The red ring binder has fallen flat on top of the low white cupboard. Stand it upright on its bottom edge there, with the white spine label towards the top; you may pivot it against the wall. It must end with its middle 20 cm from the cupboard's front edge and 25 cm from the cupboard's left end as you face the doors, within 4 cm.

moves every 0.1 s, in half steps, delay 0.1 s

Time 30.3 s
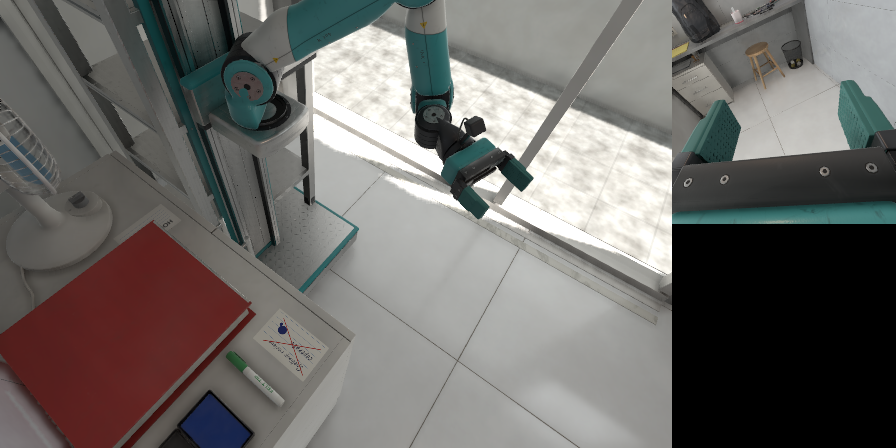C556 R578621347555507417417511446094e532557409

hold
R472500493503510502500
R428502480508526507500
R392502470511538509500
R381504469513542510500
R380504468514544508500
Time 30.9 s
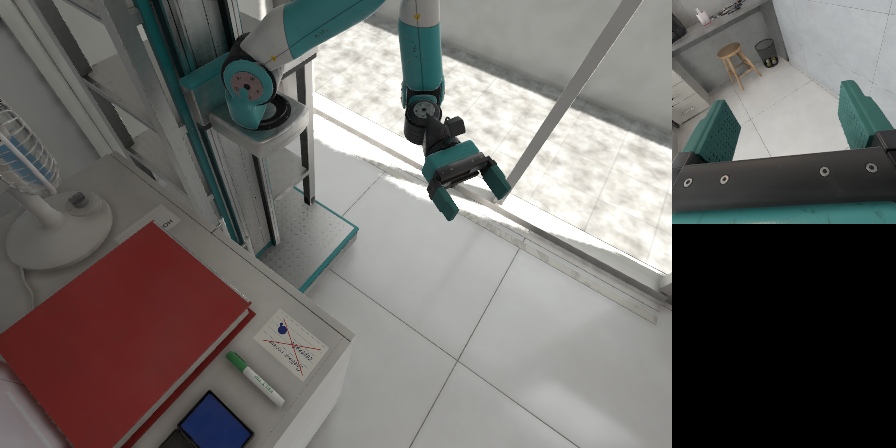C556 R563621343538514409408510463094e530554409

R378506469515544506500
R377506468515544506500
R374506469516546505500
R374506469517546503500
R376506470517544503500
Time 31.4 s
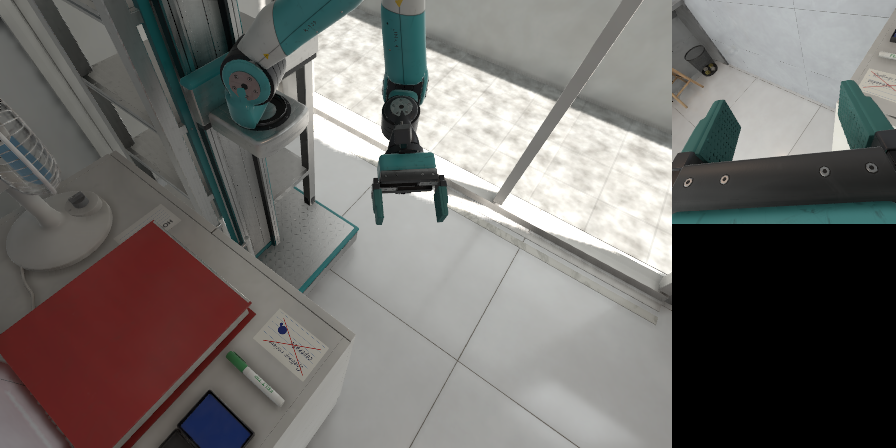C556 R536622335505526404400507497094e523546404

R375508472518544501500
R379510472516544500500
R376510473517544499500
R383510474517542499500
R380508475516542496500
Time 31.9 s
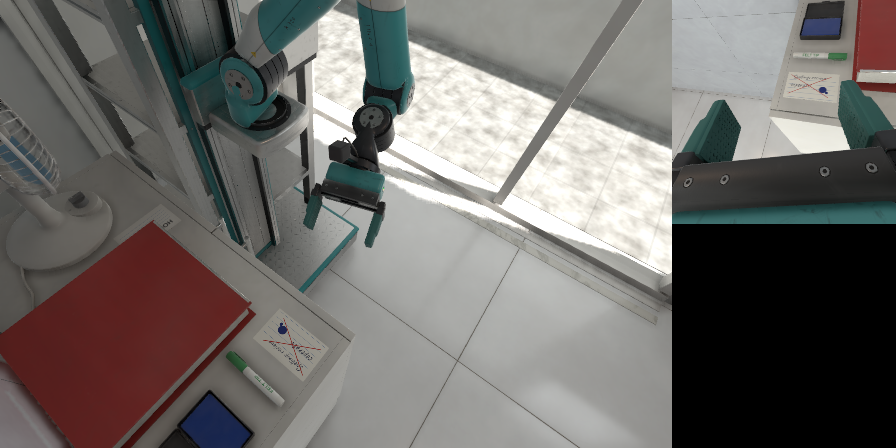C556 R505625328470540413406504535094e512540394

R383510474515540495500
R381512473515542495500
R384514473514542492500
R387514475512540491500
R386514476512540491500
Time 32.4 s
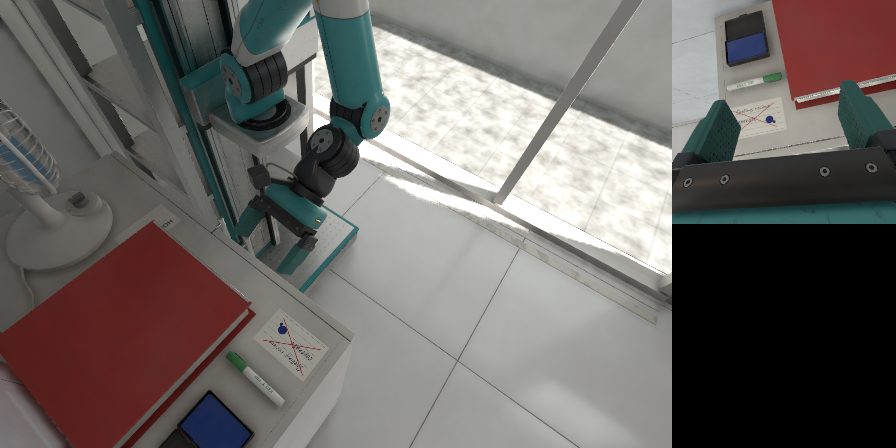C556 R474628321444552436425501566094e497536381

R389516476512540491500
R387516475511540490500
R390518474509538489500
R388522473510538487500
R391524472508538486500
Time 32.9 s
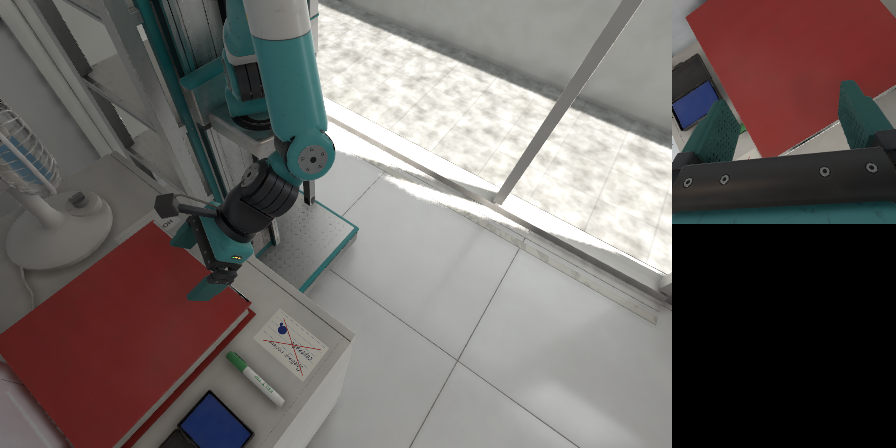C556 R445632314431563464453499588094e481537368

R395526473505536487500
R398528472504534489500
R411528473503530490500
R437520481502522492500
R472510493
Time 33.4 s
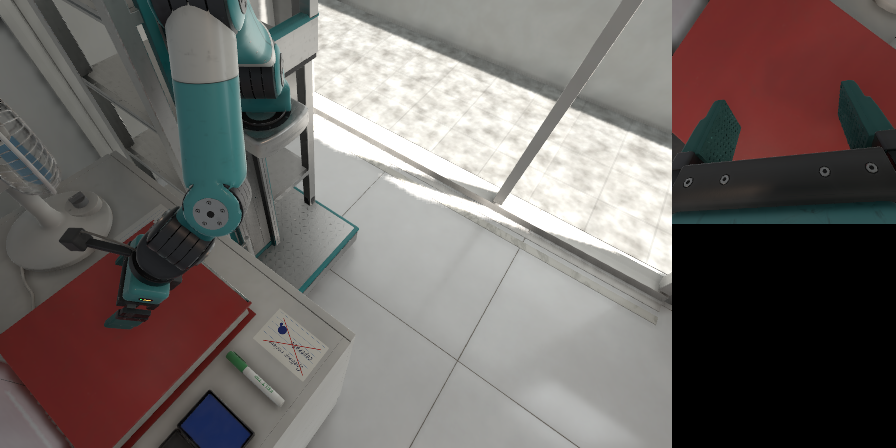C556 R416639306432573492485497599094e464544356

hold
hold
hold
hold
R500504500
R500524500
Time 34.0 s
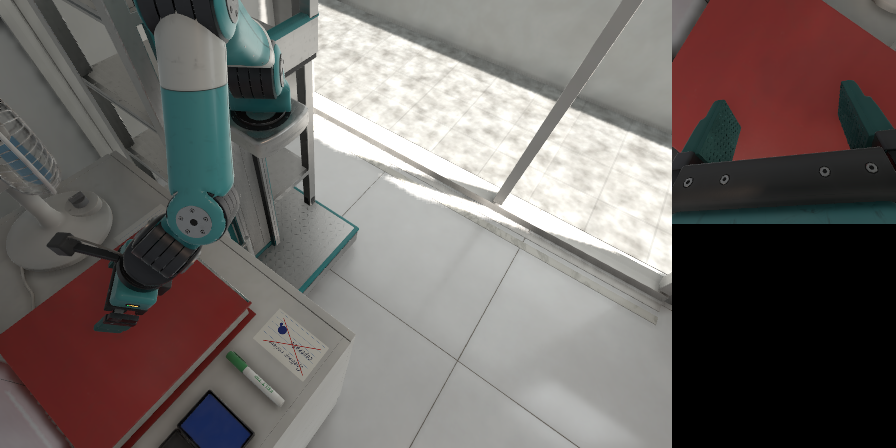C556 R415640306433573493486497599094e462546354

R500544500
R500554500
R500552500
R500536500
R502520501
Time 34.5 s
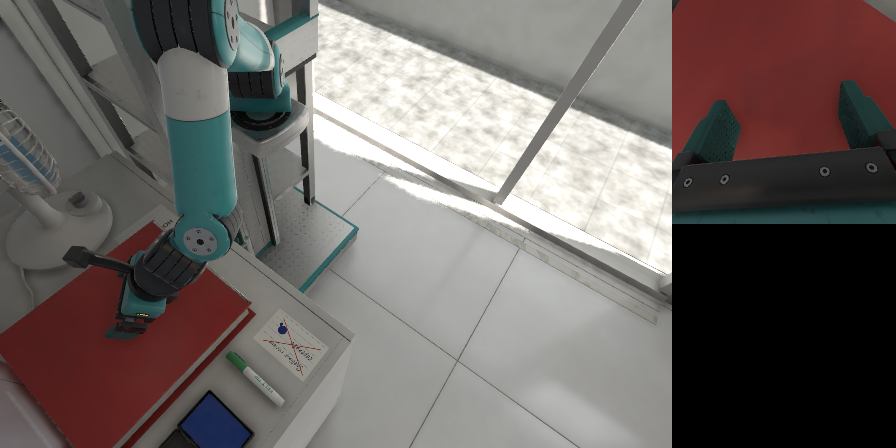C556 R415649306432573493486497599094e462552349

R502510501
R502510501
R500510500
R500512500
hold
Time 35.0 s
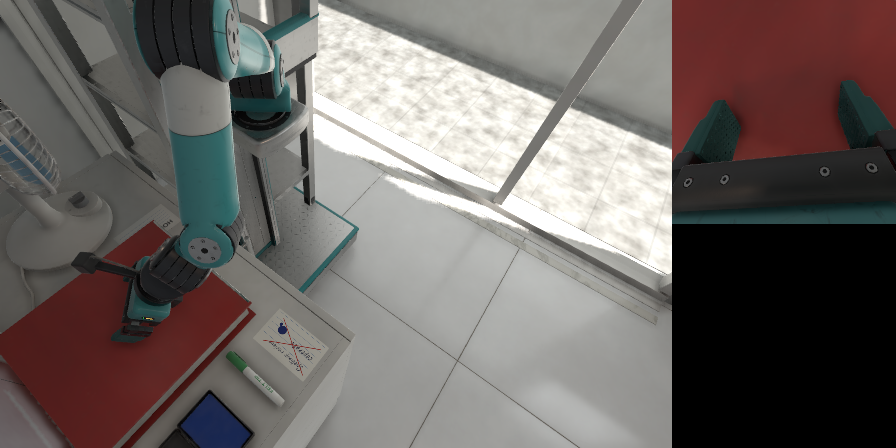C556 R415653306432573493486497599094e462554347

R502510504
R515510518
R530510539
R542510555
R546510563
R549510566
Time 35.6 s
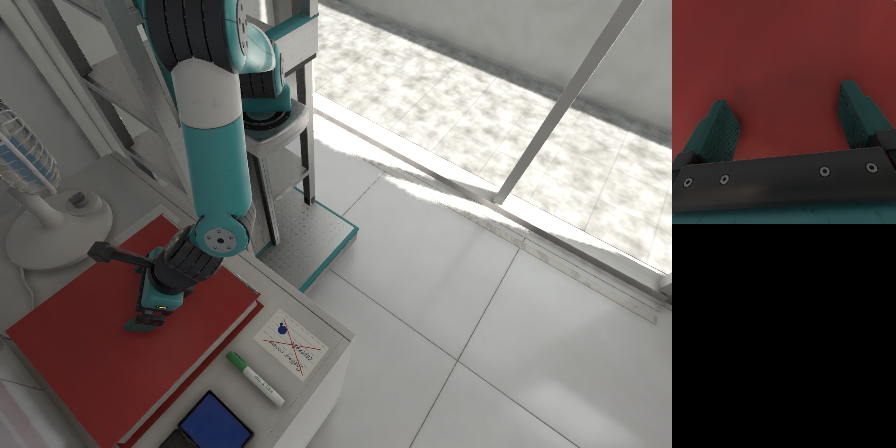C556 R420653312432573493486497599094e465552349

R551508567
R551508567
R549508566
R548508564
R546508560
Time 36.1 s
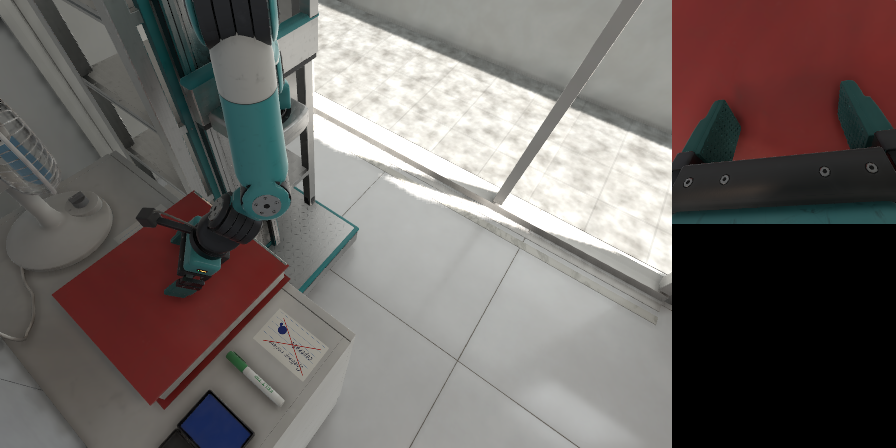C556 R431653327432573493486497599094e474547355

R538508550
R528508540
R514508523
hold
hold
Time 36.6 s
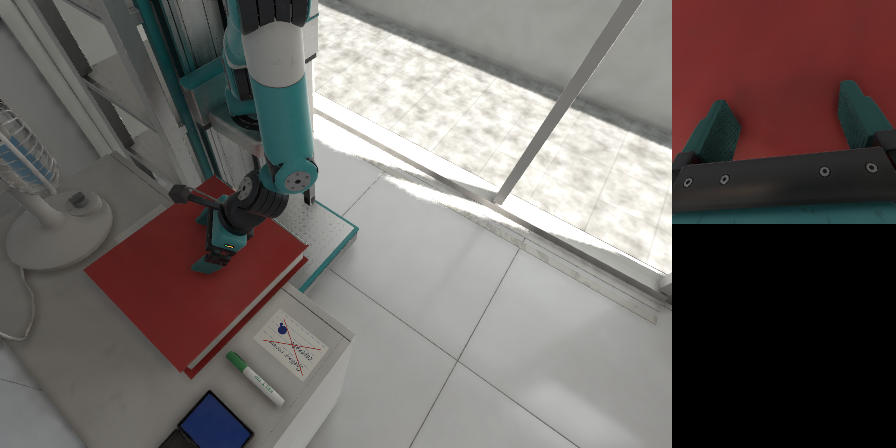C556 R440653339432573493486497599094e482545359

R519472511489506503500
R541438522475510511500
R564430526451516520500
R580448527432520525500
R591466526417520523500
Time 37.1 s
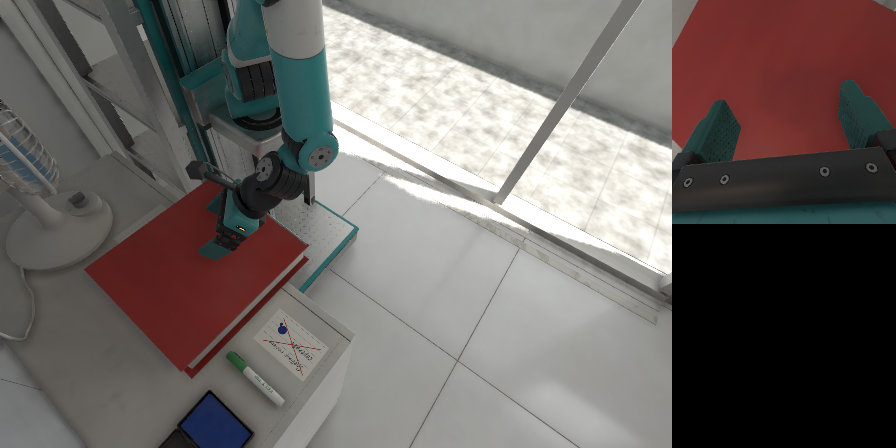C556 R445645342428569488490508599094e489540368

R591476526411516517500
R595484529406508509500
R595490531406498502500
R588506529412488492500
R584526527418482486500
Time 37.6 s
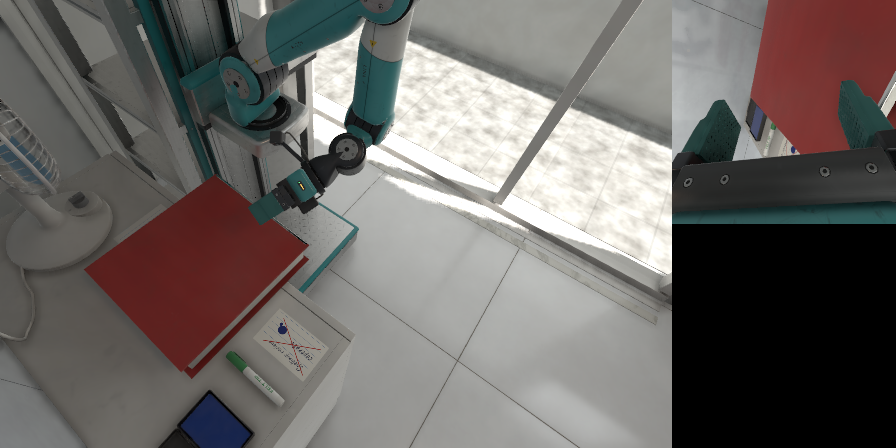C556 R470638350418533454497578563094e523553386

R567554521433482483500
R552576515448486485500
R529594506465490488500
R516598500479494492500
R504582498489496496500
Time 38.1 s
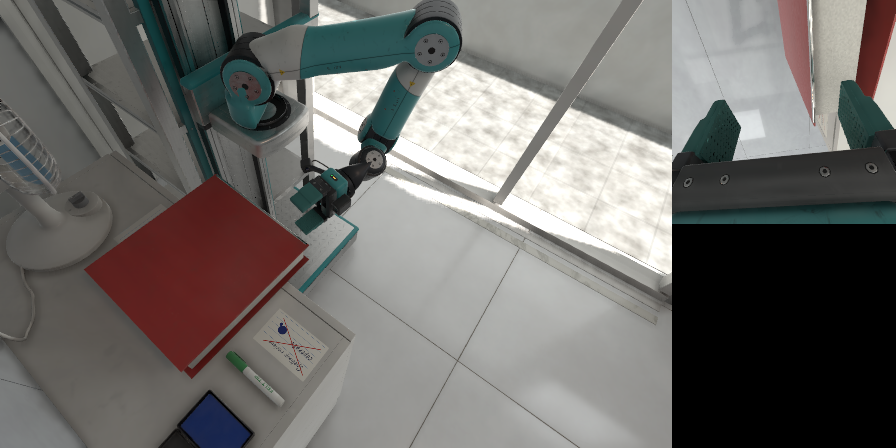C556 R486650354427512432502599515094e545583403

R499564497
R497534498
R498514499
hold
hold
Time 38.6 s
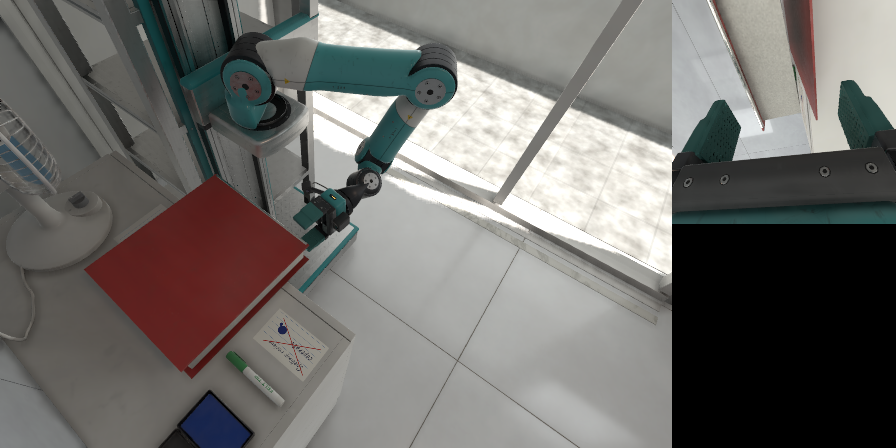C556 R486666354429508430504600507094e548599402

R488500481
R475502464500498500500
R467502454
R469502458500496500500
R471502459
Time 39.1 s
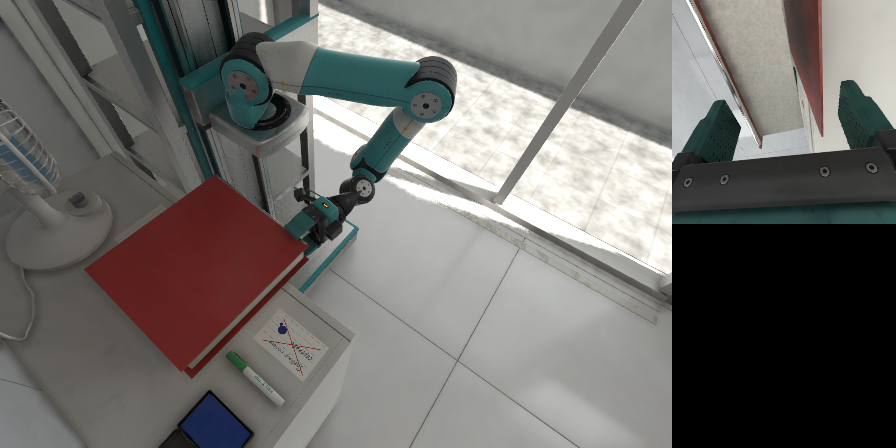C556 R481666347430508429504600507094e546601394

R475502464
R479500469
R485500479501498498500
R491496488
R498490496
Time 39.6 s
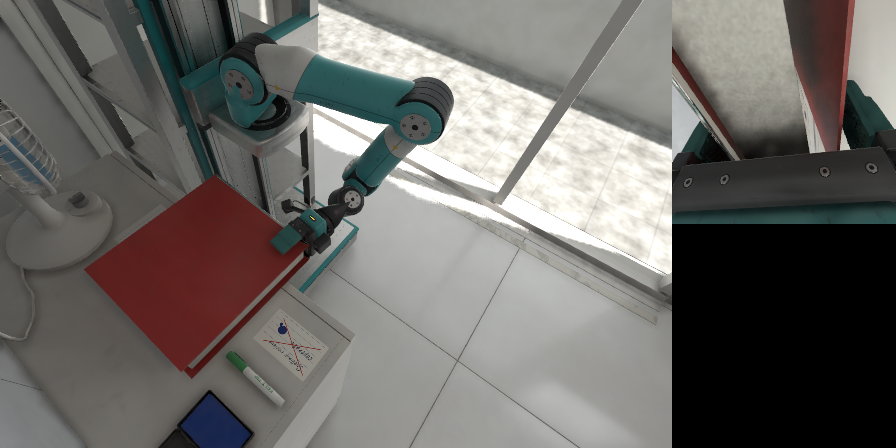C556 R476666339431509428505600508094e542603382

R503472502
R504458505
R502466504
R501484503499500502460
R502496501500500500460
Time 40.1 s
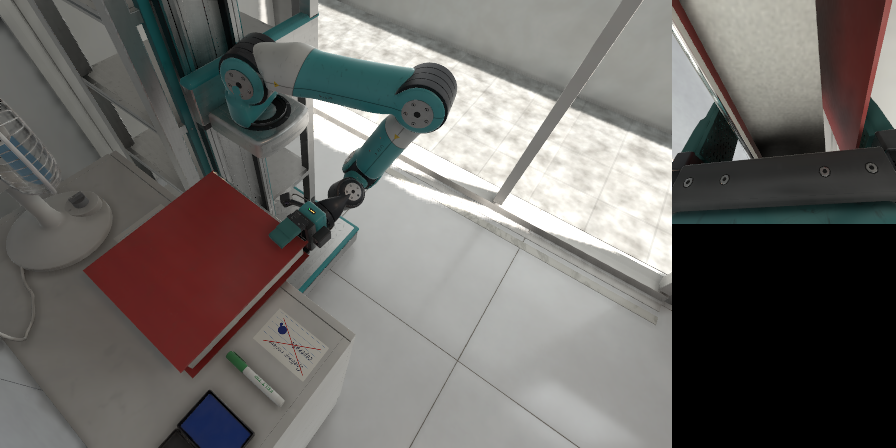C556 R476660339431509428505600508094e541597382

R502498501502500501460
R500498500502500501460
R500500500502500501490
R500498500502500501490
R500498500502500501490
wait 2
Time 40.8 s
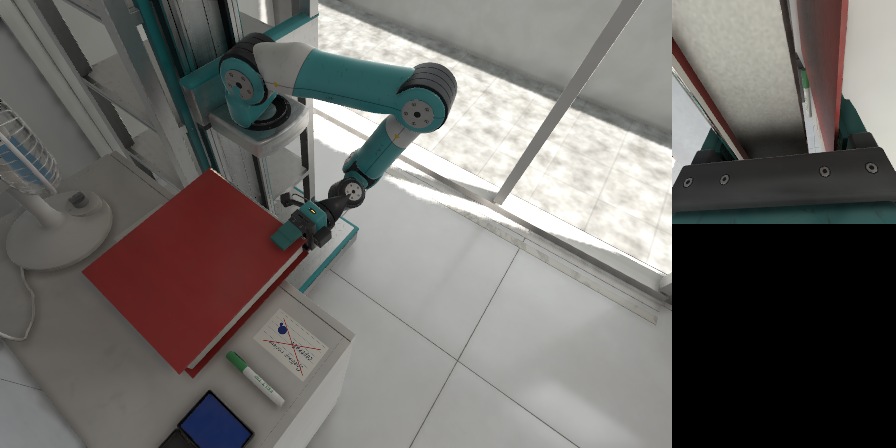C556 R476660339431509428505600507068e541597382

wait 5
R501496503
hold
hold
R500498500
R500498500502500504500
R500500500511500513500
R500500500520498526500
R498498499530496536500
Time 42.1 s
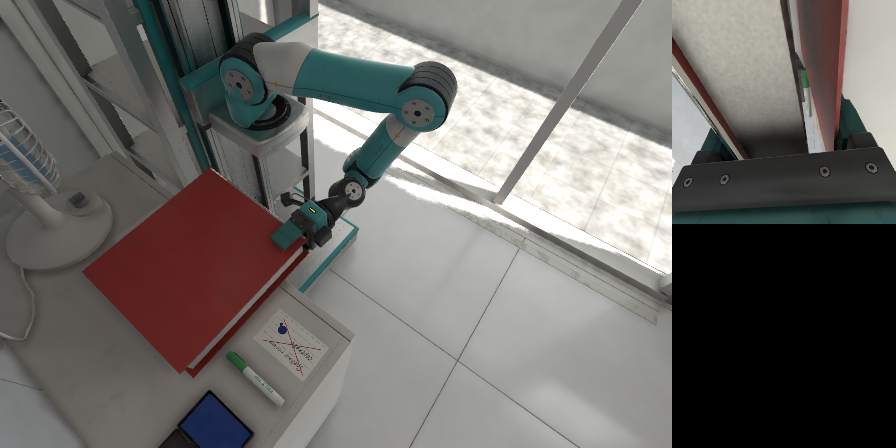C556 R477660339431509428504600508068e542597383

R497494501533496538500
R495492504533500538500
R493494508532506536500
R488496512532508536500
R486498512531508535500
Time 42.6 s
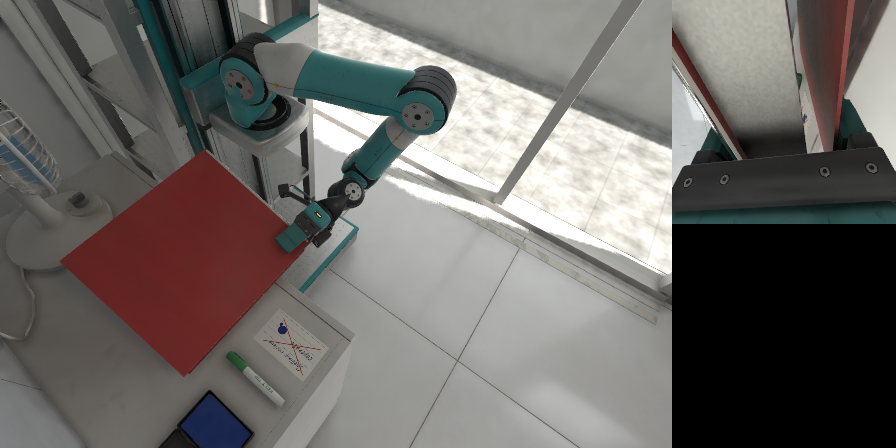C556 R476659340432505427479594526068e542598383

R484498516532508533500
R483496518532512533500
R483496518533514534500
R481498517533514534500
R480502518531512530500
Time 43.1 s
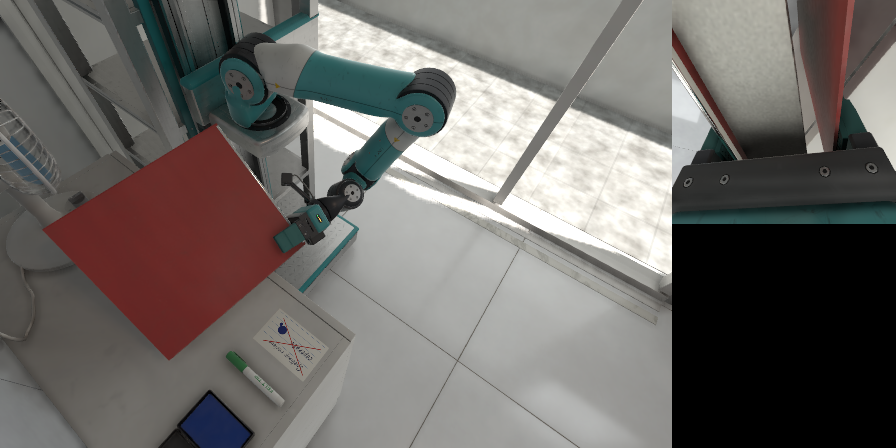C556 R472658344424500435456574551068e542600383

R481504517529512529500
R482506515529512529500
R481508512531514530500
R484510511531512530500
R486510508532512528500
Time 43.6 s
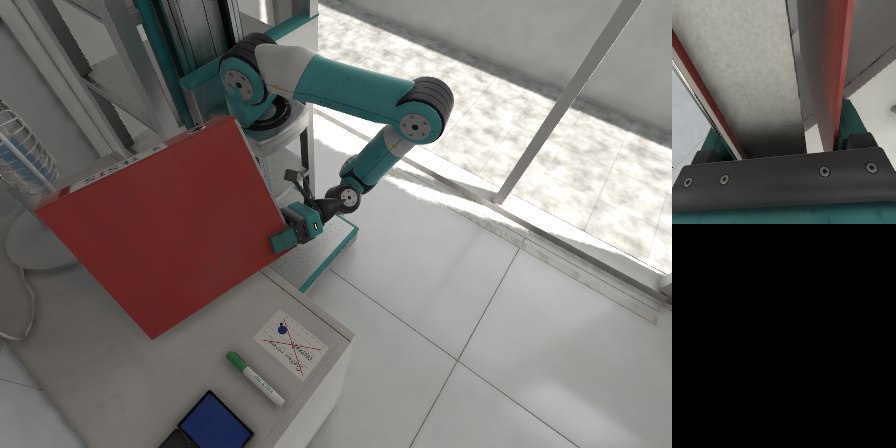C556 R468660347418496442448547571069e542604382

R491512504531510526500
R493514500531510526500
R498516496532508524500
R501514494530506520500
R502508497519504511500
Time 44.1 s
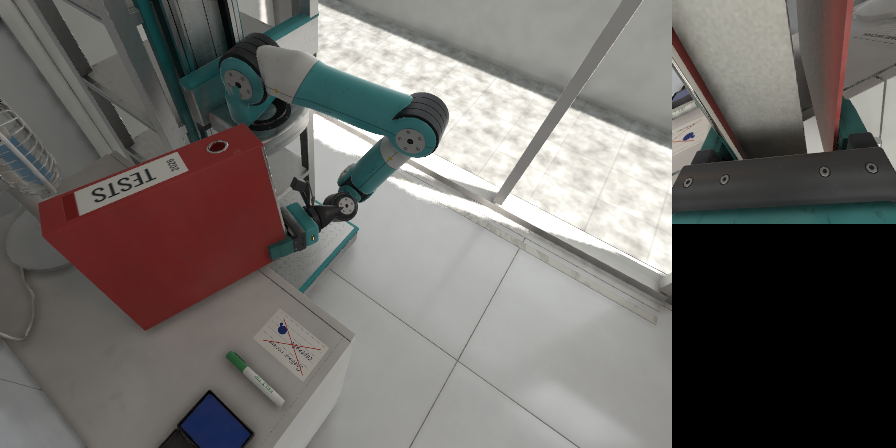C556 R466664348416492446445512583068e541610380

R501502498507502504500
hold
hold
R500500500497502498526
hold
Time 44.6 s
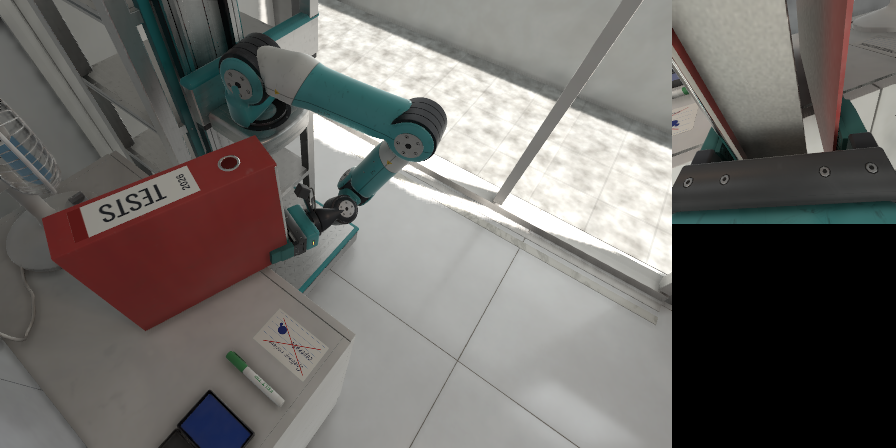C556 R466665347417491446445501584068e541612379

hold
hold
R505496503501500498500
R528474519502500497500
R553448536502500497500
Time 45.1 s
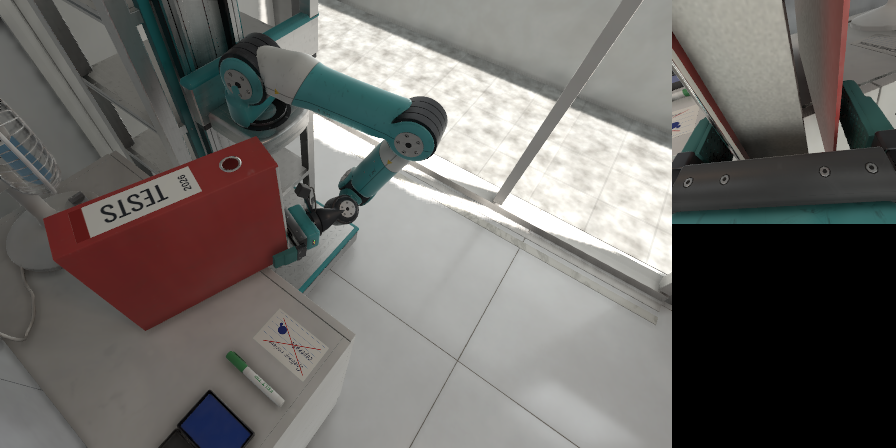C556 R467664348416492446446502584094e541611379

R560420540504500493500
R551406532506500490500
R533396522507500488500
R523388516509500489500
R513386510510500487500
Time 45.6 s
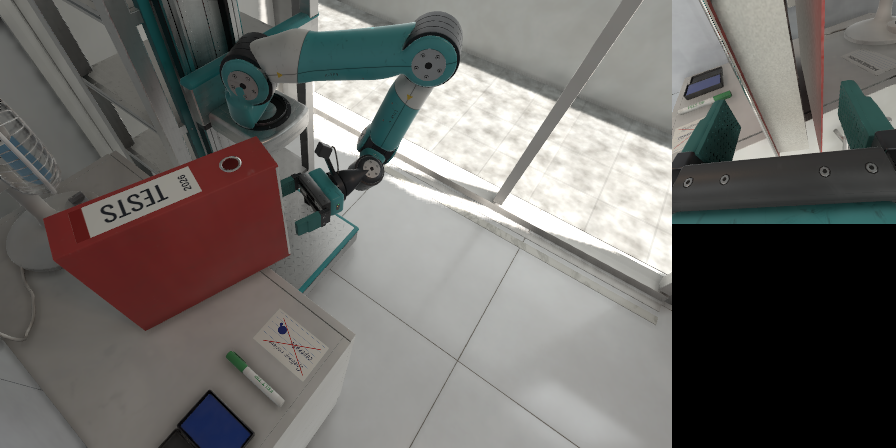C556 R478645355416500446446503584094e543582395

R507388504508500486500
R500388500509502485500
R494390494512504484500
R485390491513504482500
R477392484515500479500
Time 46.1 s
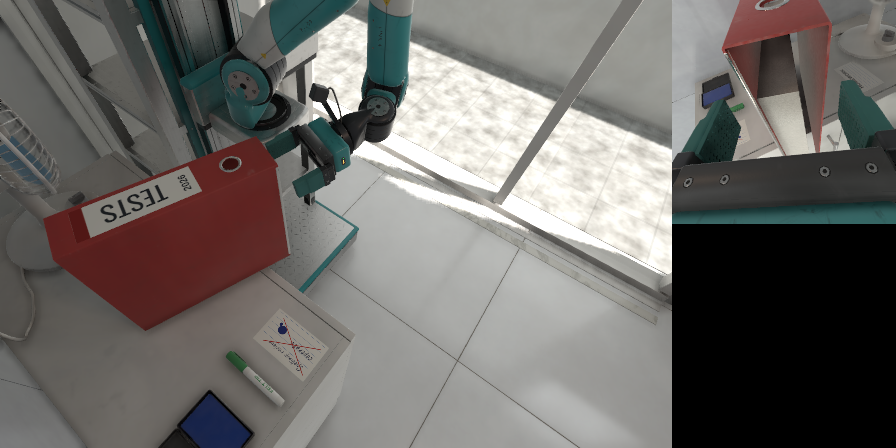C556 R479614356417518448447501585094e521545402

R463402476516498473500
R449410468519496467500
R434430458523498465500
R422448451525498462500
R413472443526500460500
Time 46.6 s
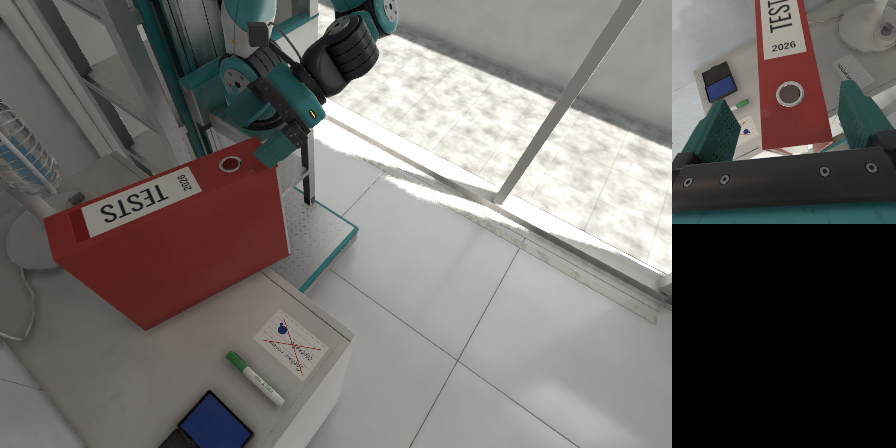C556 R467592349426549453447500585094e479522408

R408488443526498460500
R411504442525498462500
R408508443523498462500
R409514439522498464500
R406518439520498466500
